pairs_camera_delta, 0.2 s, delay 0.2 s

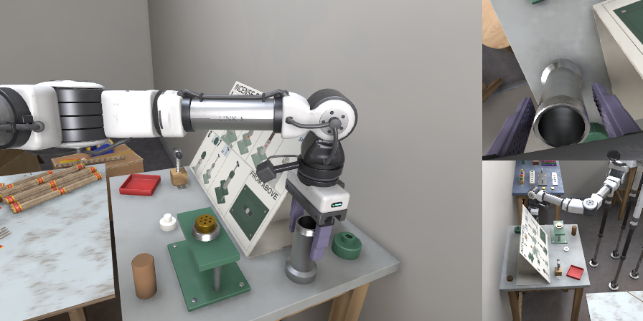R 114 137 509, -5 91 42, -32 -42 85, 64. Base. Camera 1192, 5 -91 -42

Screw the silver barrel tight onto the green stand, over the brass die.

position x=+0 y=+0 z=+0 grip=-40 | base forward=+0 left=+0 turn_left=+0.0
